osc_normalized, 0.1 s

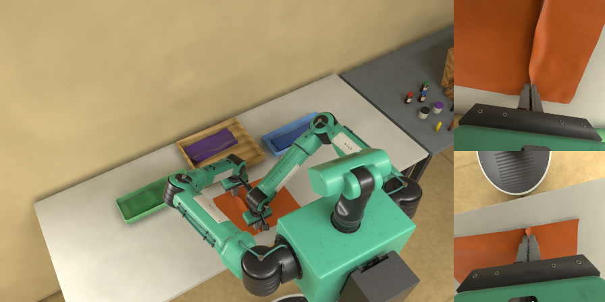R 416 50 14, 0 -1 -100, 0 100 -1, 2. L 609 51 13, 1 0 -100, 1 100 0, 2. Base. Camera -326 536 1566, 58 -28 -77, -46 -89 -2

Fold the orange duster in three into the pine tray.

[0.004, -0.006, 0.046, -0.003, -0.003, -0.007, 1.00, 0.001, -0.007, 0.049, 0.000, 0.000, 0.000, 1.00, 0.000, 0.000, 0.000]
